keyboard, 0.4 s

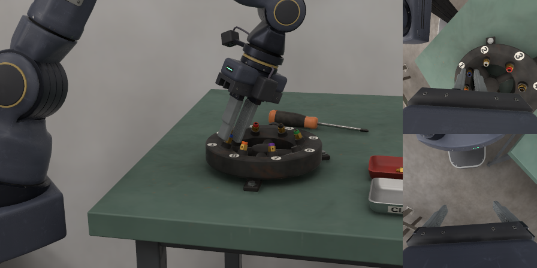R -314 113 673, 0 100 0, 89 0 46, 110. L 43 345 1092, -38 93 -5, 76 34 56, 19. Camera 408, -1 30 95, 100 2 0

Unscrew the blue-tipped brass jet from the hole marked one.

L> a1 k17 e42 l3
